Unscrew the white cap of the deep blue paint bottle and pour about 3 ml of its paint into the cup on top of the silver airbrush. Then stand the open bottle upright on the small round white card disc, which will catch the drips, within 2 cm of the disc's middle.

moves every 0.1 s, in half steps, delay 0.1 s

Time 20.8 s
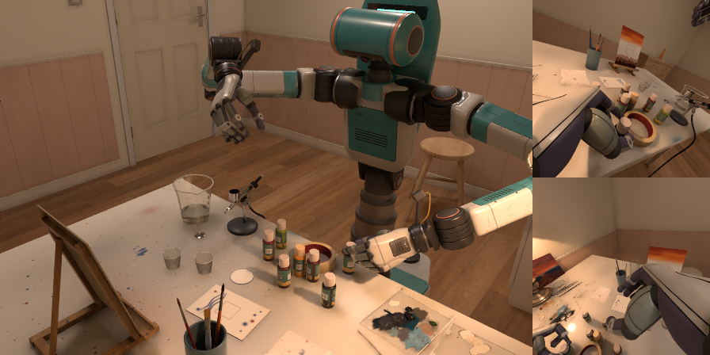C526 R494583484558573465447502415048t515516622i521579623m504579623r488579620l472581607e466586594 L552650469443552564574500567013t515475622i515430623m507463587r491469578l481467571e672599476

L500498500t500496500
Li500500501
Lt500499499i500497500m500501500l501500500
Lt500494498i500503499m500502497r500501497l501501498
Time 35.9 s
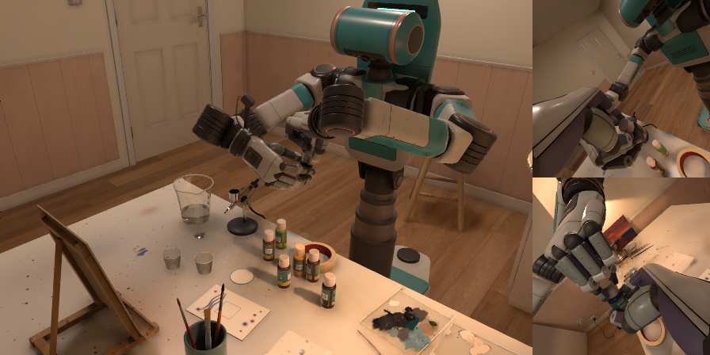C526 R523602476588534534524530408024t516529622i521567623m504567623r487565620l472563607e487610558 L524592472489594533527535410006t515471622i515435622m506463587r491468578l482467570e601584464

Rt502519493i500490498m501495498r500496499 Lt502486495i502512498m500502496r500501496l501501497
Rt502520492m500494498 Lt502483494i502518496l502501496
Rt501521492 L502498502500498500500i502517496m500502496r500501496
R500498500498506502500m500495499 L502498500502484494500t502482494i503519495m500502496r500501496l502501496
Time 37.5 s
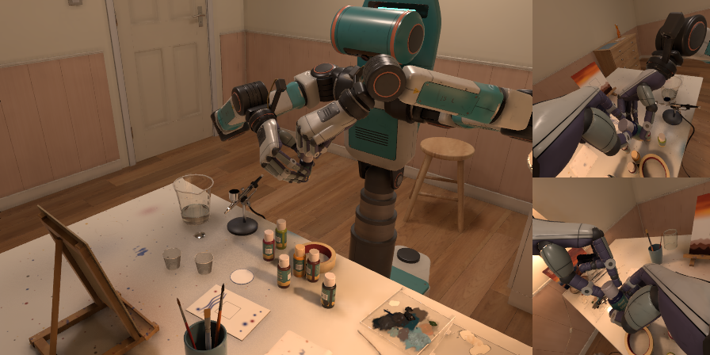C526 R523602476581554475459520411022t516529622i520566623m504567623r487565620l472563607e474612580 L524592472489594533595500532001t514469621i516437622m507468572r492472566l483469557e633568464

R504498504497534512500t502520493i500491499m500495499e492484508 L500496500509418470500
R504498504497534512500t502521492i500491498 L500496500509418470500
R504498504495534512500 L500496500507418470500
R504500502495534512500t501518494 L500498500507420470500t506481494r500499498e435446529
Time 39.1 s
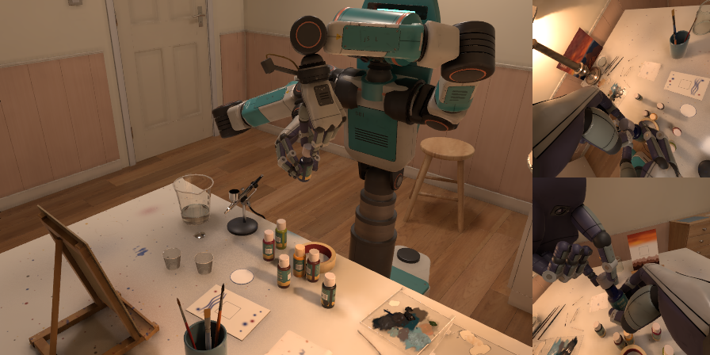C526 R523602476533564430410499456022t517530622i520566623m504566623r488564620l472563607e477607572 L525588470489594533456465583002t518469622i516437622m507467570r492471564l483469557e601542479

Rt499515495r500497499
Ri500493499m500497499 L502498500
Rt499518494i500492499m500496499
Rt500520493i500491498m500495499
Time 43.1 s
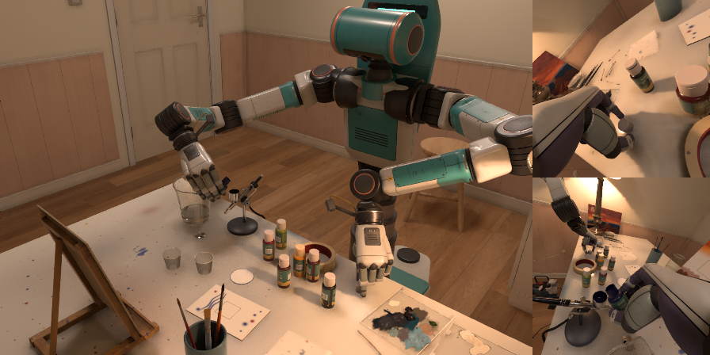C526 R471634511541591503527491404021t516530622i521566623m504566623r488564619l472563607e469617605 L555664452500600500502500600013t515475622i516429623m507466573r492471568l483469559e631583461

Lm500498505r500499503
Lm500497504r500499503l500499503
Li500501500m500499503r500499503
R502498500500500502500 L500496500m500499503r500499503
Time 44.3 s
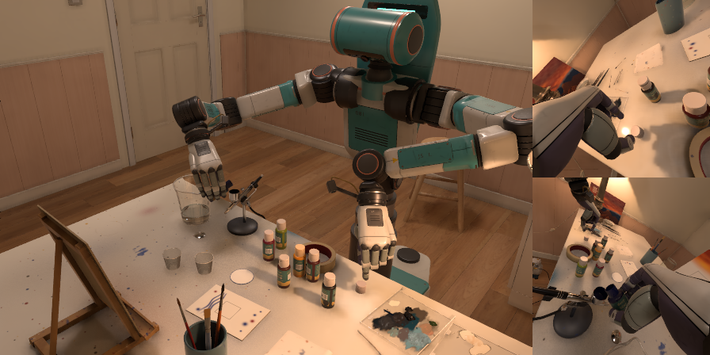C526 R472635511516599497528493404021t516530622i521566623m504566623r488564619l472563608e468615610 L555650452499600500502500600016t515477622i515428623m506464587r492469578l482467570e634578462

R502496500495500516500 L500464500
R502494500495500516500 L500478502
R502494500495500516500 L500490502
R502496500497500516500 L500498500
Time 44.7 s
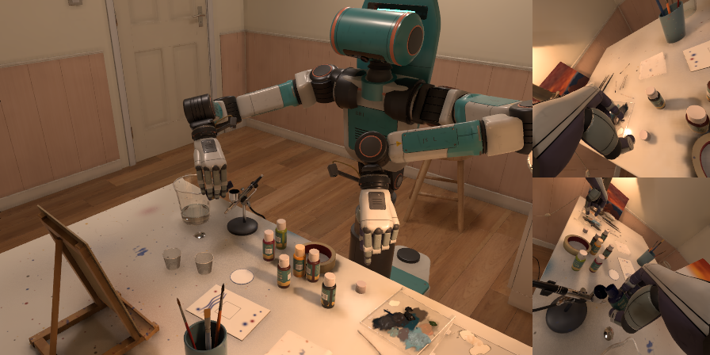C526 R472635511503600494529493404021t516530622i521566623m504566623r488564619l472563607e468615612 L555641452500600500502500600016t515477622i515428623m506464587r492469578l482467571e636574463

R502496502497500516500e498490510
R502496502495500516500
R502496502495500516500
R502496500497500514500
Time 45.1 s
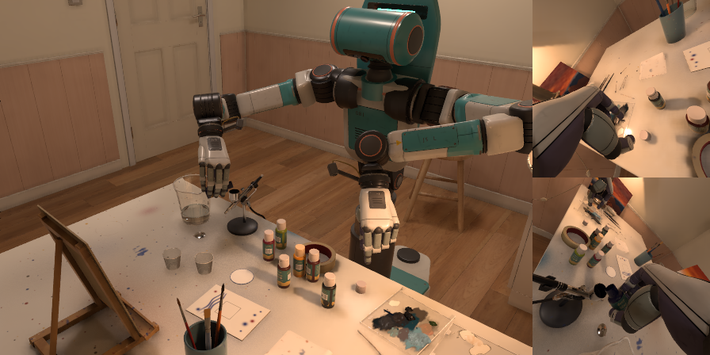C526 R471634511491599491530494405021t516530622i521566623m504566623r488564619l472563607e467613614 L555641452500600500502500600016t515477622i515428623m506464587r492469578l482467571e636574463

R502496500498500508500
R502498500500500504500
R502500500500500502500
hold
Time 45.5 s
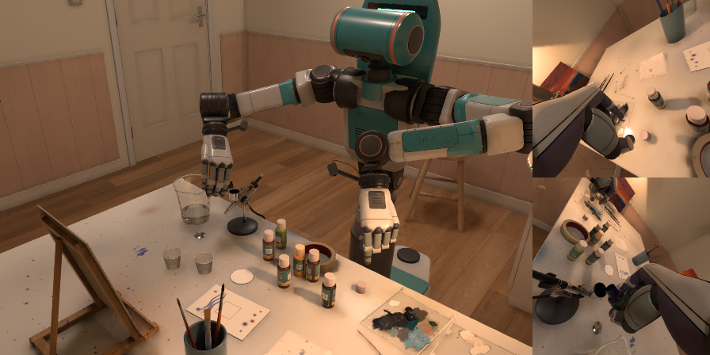C526 R471634511484598489530495405021t516530622i521566623m504566623r488564619l472563607e467613615 L555641452500600500502500600016t515477622i515428623m506464587r492469578l482467571e636574463

hold
hold
hold
R500498502500500504500
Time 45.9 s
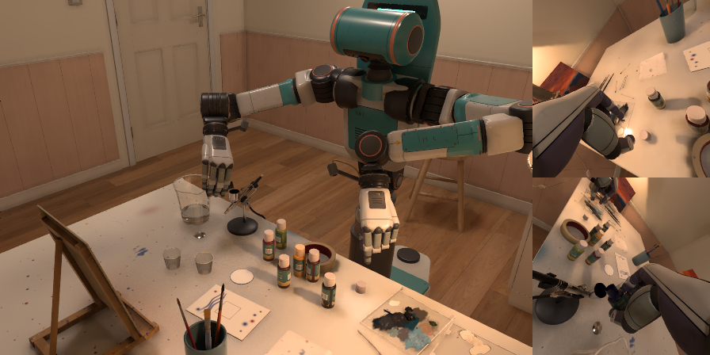C526 R472634510483598489530495405021t516530622i521566623m504566623r488564619l472563607e467613615 L555641452500600500502500600016t515477622i515428623m506464587r492469578l482467571e636574463

hold
R500498500500500504500
R502498500
hold
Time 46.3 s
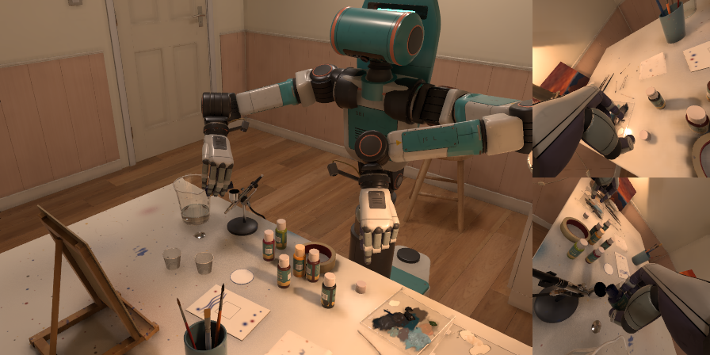C526 R471634511481598489530495405021t516530622i521566623m504566623r488564619l472563607e467613615 L555641452500600500502500600016t515477622i515428623m506464587r492469578l482467571e636574463

hold
hold
hold
R500498502498500502500
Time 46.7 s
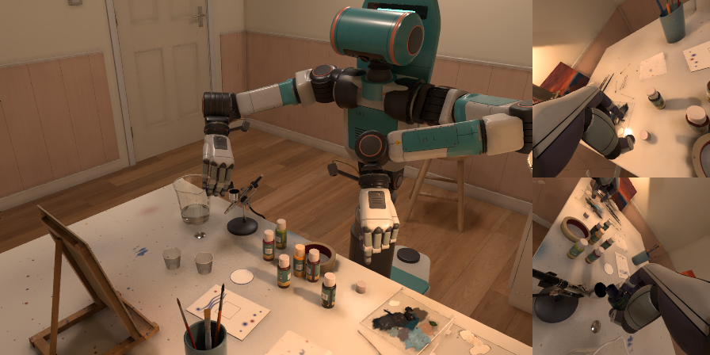C526 R472634511481597489530495405021t516530622i521566623m504566623r488564619l472563607e467613615 L555641452500600500502500600016t515477622i515428623m506464587r492469578l482467571e636574463

R500498502498500504500
hold
R500498500
hold
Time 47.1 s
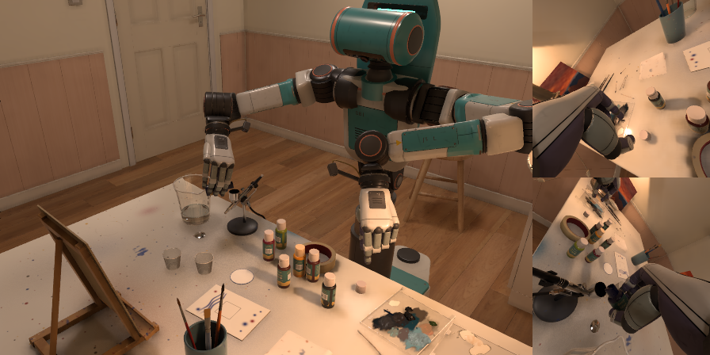C526 R471633511479597488530495405021t516530622i521566623m504566623r488564619l472563607e467613616 L555641452500600500502500600016t515477622i515428623m506464587r492469578l482467571e636574463

hold
hold
hold
R502498500500500502500
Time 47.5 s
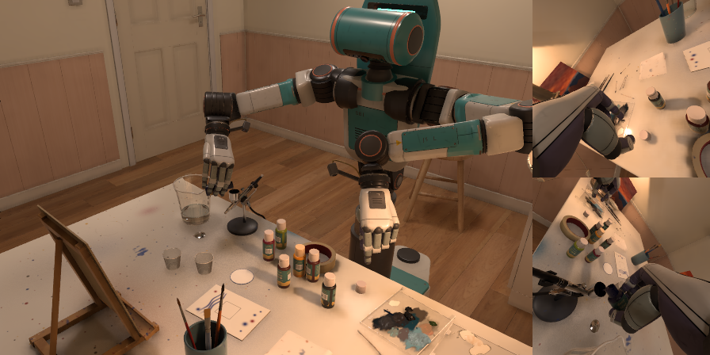C526 R471633511479597488530495405021t516530622i521566623m504566623r488564619l472563608e467613616 L555641452500600500502500600016t515477622i515428623m506464587r492469578l482467571e636574463

R502498500500500504500
R502498500498500504500
hold
R500498502
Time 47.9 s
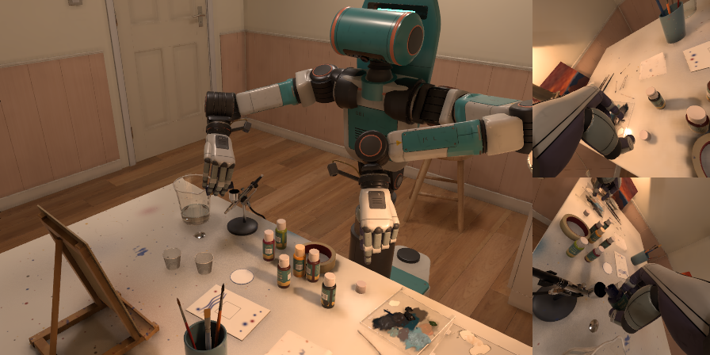C526 R472633510477596488530495405021t516530622i521566623m504566623r488564619l472563608e467613616 L555641452500600500502500600016t515477622i515428623m506464587r492469578l482467571e636574463

hold
hold
hold
R500498500500500502500
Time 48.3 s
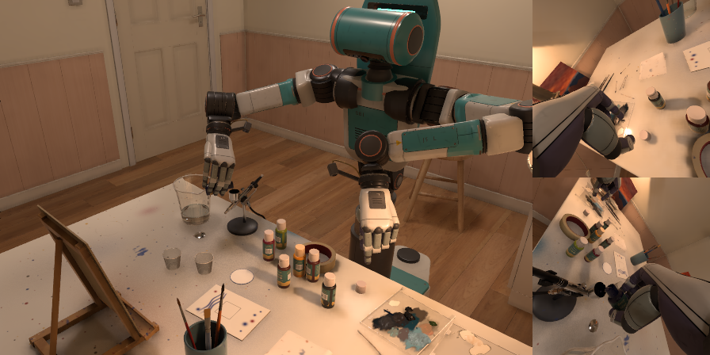C526 R471633511477596487530495405021t516530622i521566623m504566623r488564619l472563607e467613616 L555641452500600500502500600016t515477622i515428623m506464587r492469578l482467571e636574463

R502498500500500504500
R502498500500500504500
hold
hold
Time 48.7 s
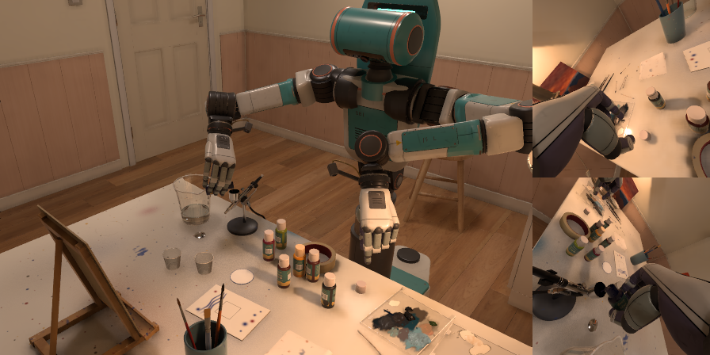C526 R472633511475596487530495405021t516530622i521566623m504566623r488564619l472563607e467613616 L555641452500600500502500600016t515477622i515428623m506464587r492469578l482467571e636574463

hold
hold
hold
hold
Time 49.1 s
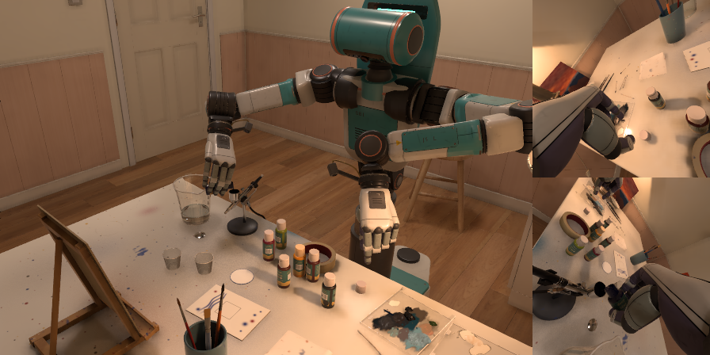C526 R471633511474596487530495405021t516530622i521566623m504566623r488564619l472563607e467613616 L555641452500600500502500600016t515477622i515428623m506464587r492469578l482467571e636574463

hold
hold
hold
hold
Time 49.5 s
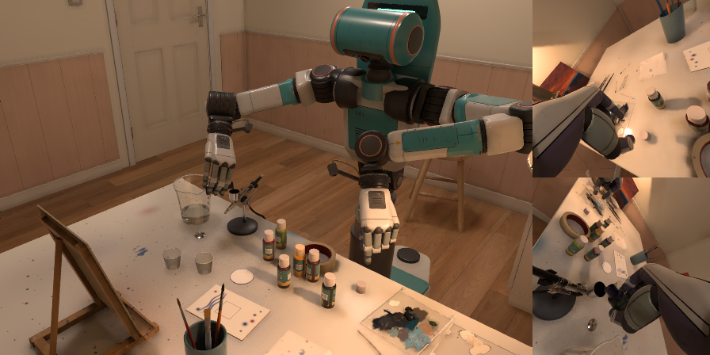C526 R471633511474596487530495405021t516530622i521566623m504566623r488564619l472563607e467613616 L555641452500600500502500600016t515477622i515428623m506464587r492469578l482467571e636574463

hold
hold
hold
hold
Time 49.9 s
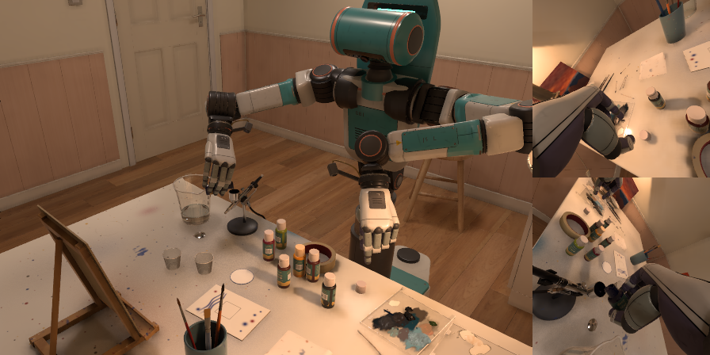C526 R471633511474596487530495405021t516530622i521566623m504566623r488564619l472563608e467613616 L555641452500600500502500600016t515477622i515428623m506464587r492469578l482467571e636574463

hold
hold
hold
hold
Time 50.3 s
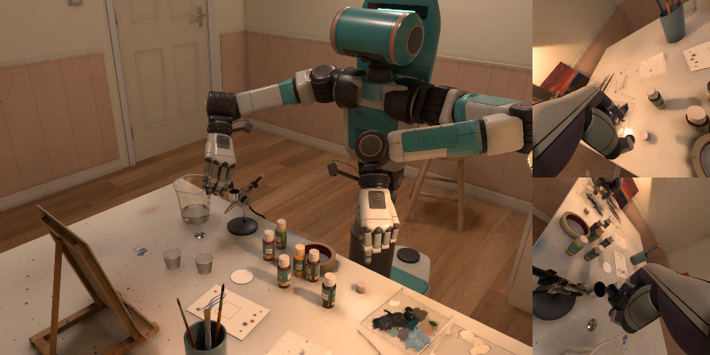C526 R471633511474596487530495405021t516530622i521566623m504566623r488564619l472563607e467613616 L555641452500600500502500600016t515477622i515428623m506464587r492469578l482467571e636574463

hold
hold
hold
hold
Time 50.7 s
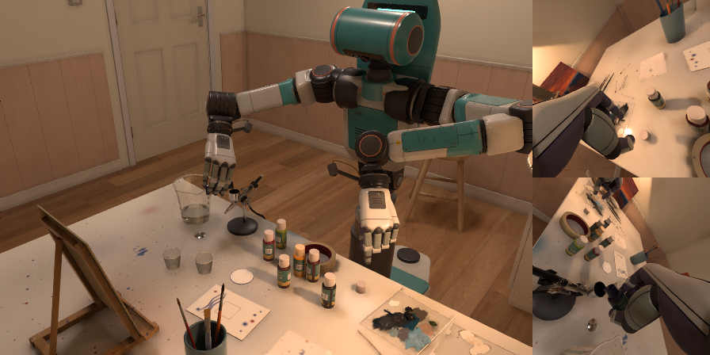C526 R471633511474596487530495405021t516530622i521566623m504566623r488564619l472563607e467613616 L555641452500600500502500600016t515477622i515428623m506464587r492469578l482467571e636574463

hold
R500498502500500498500
R500502502503500486500
R498506500505500474500
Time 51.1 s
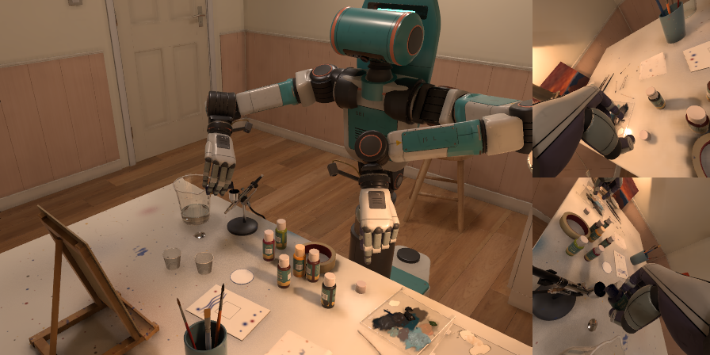C526 R471633511475596487530495405021t516530622i521566623m504566623r488564619l472563607e467613616 L555641452500600500502500600016t515477622i515428623m506464587r492469578l482467571e636574463

R496506498507500470500
R496502498507500470500
R496500500507500470500
R496502500507500470500
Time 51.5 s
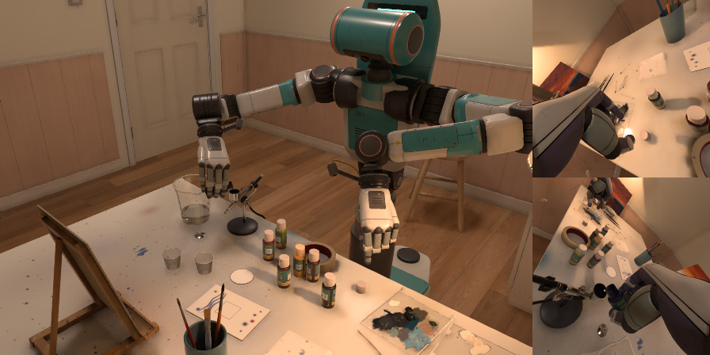C526 R471634510496600492529494405021t516530622i521566623m504566623r488564619l472563607e467614613 L555641452500600500502500600016t515477622i515428623m506464587r492469578l482467571e636574463

R498504500507500470500
R500502500505500472500
R500500502503500484500
hold
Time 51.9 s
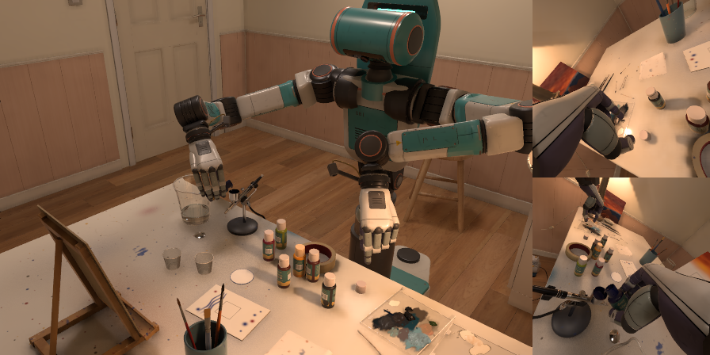C526 R472635511519598497528492404021t516530622i521566623m504566623r488564619l472563607e468615610 L555641452500600500502500600016t515477622i515428623m506464587r492469578l482467571e636574463

R502500500500500500500
hold
hold
hold
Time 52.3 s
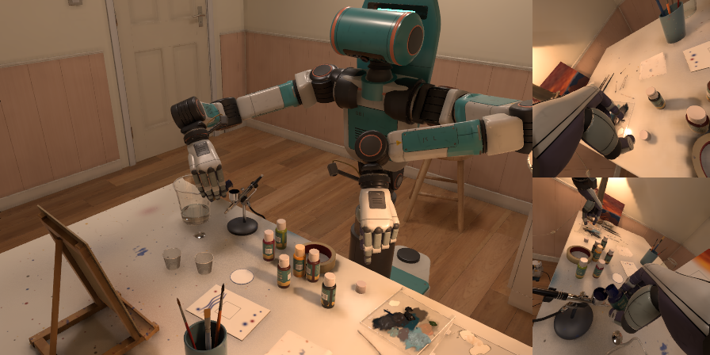C526 R472635511521598498527492404021t516530622i521566623m504566623r488564619l472563608e468615610 L555641452500600500502500600016t515477622i515428623m506464587r492469578l482467571e636574463

hold
hold
hold
hold
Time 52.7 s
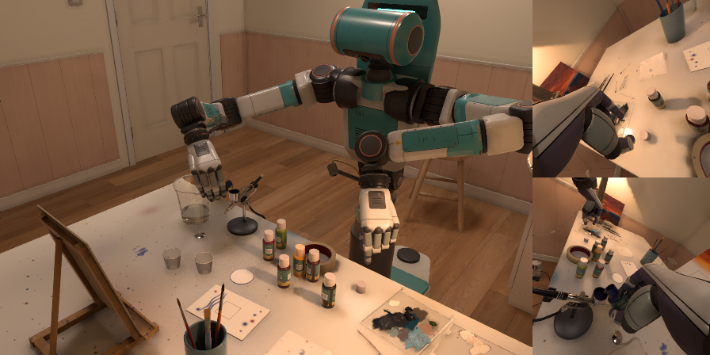C526 R472635511521598498527492404021t516530622i521566623m504566623r488564619l472563607e468615610 L555641452500600500502500600016t515477622i515428623m506464587r492469578l482467571e636574463

hold
R500496500502500496500 L496492502
R498496500502500492500 L490484506500498502500
R498494500503500486500 L480470509498496504500
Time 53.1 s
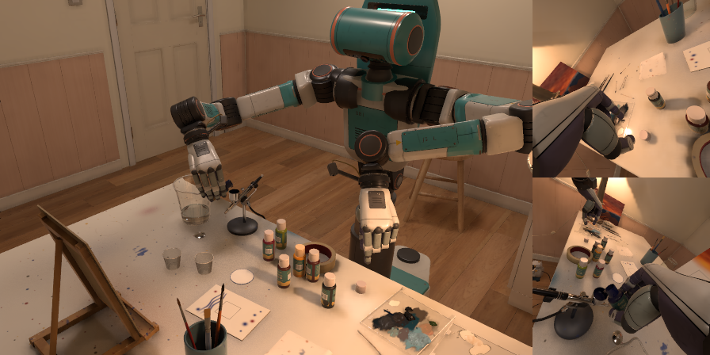C526 R472635511521598498527492404021t516530622i521566623m504566623r488564619l472563608e468615609 L555641452500600500502500600016t515477622i515428623m506464587r492469578l482467571e635574463

R498490502505500480500 L469458513498496506500
R496486500507500474500 L459446518500494508500
R496484500507500468500 L451436522500494508500e458462506
R498484500508500464500 L447430524500494508500
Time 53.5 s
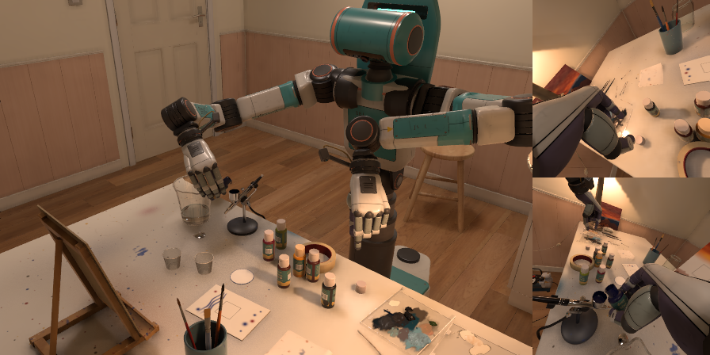C526 R472633511536593502526492404021t516530622i521566623m504566623r488564619l472563607e468616606 L548632455495600499499501600016t515477622i515428623m506464587r492469578l482467571e630570463

R498486500508500464500 L445424523498492510500
R502486492508502466500 L445426523497492512500
R509484482508502466500 L445428525499492512500
R519484469508504466500 L443436525500490510500e447466518
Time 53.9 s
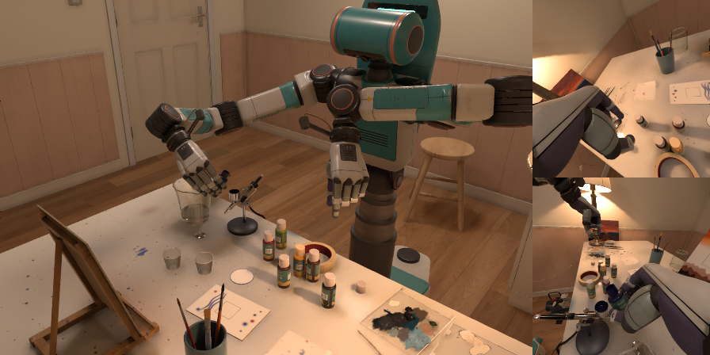C526 R472629510560580506523490403021t516530622i521566623m504566623r488564619l472563607e469616600 L536616460488599498493502600016t515477622i515428623m506464587r492469578l482467571e619562466

R530484453506508466500e510506460 L441446525498492510500e445468519
R541482440505510468500e514508459 L437460527497492512500e443478519
R549480428505512468500e518512453 L435472529499490514500e439484519
R554482422503512470500e522516451 L433486529499490514500e435492521
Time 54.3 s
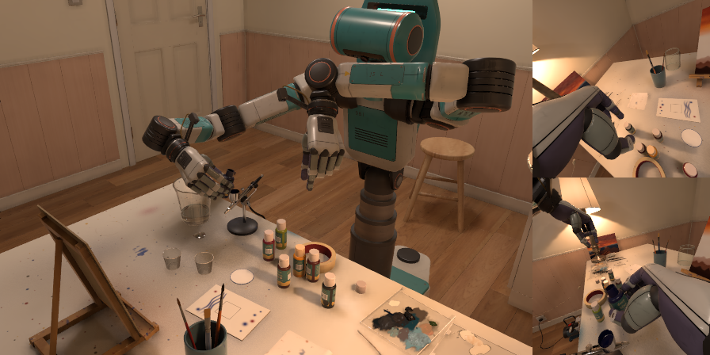C526 R479625500579561506516490402021t516530622i521566623m504566623r488564619l472563608e472618591 L522604466480598495486502599016t515477622i515428623m506464587r492469578l482467571e607555470

R554482424503512472500e524516453 L431494531497490514500e433498523
R547484434503512474500e522514461 L431498531497490514500e435500523
R536488448503510478500 L435500529497490512500
R524492465503508486500 L445500525498492510500
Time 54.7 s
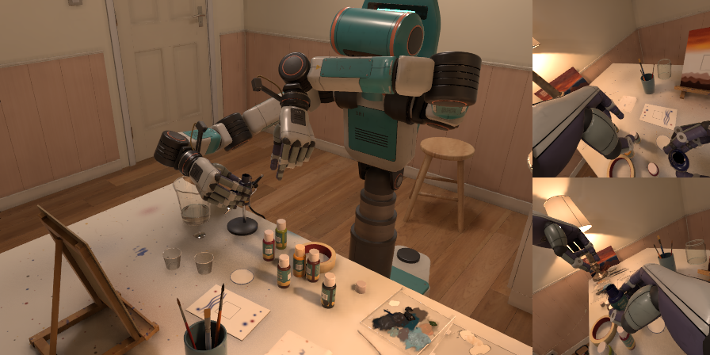C526 R491621483591542501505491401021t516530622i521566623m504566623r488564619l472563608e477621580 L506602473470595492478501597016t515477622i515428623m506464587r492469578l482467571e592554475

R515494479500504492500 L457500520500494510500
R508496490 L471498513500496508500
L484500507
R500500500500502500500 L492500504
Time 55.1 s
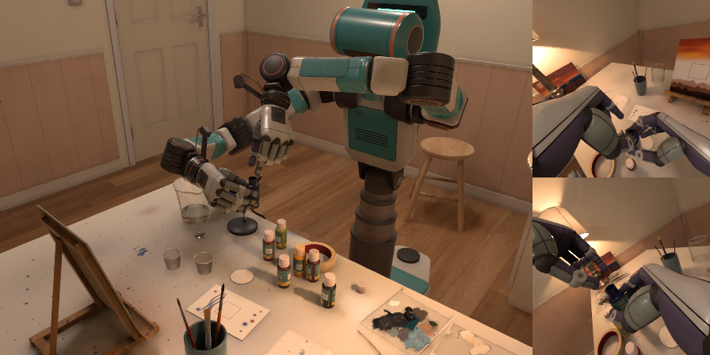C526 R495619477594535498501492400021t516530622i521566623m504566623r488564619l472563607e479622576 L496602477465593490472500596016t515477622i515428623m506464587r492469578l482467571e583555479

L498498502
hold
hold
hold
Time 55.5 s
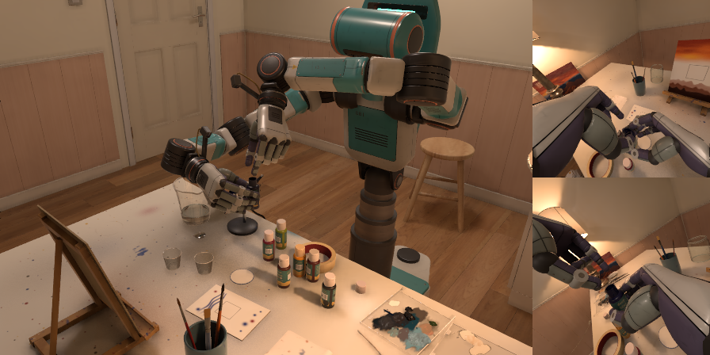C526 R495619477594535497500492400021t516530622i521566623m504566623r488564619l472563607e479622577 L494602478464593490472500596016t515477622i515428623m506464587r492469578l482467571e582556480

hold
hold
hold
hold
